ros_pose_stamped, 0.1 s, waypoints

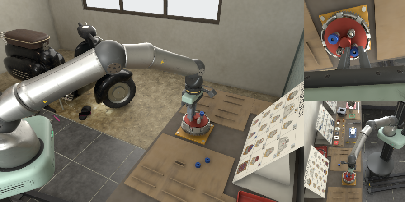R 722 17 883, 0 0 -100, -83 -55 0, 18. Base. Camera 289 -691 1506, 28 78 -56, 94 -35 -3
pose: {position: {x: 0.7221, y: 0.0166, z: 0.8826}, orientation: {x: -0.881, y: 0.473, z: 0.000, w: 0.003}}
gripper: {position: 0.0179}
base: {forward: 0.0000, left: 0.0000, turn_left: 0.000}

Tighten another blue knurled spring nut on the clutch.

pose: {position: {x: 0.7228, y: 0.0164, z: 0.8835}, orientation: {x: -0.735, y: 0.678, z: 0.001, w: -0.001}}
gripper: {position: 0.0110}
base: {forward: -0.0002, left: 0.0003, turn_left: 0.000}
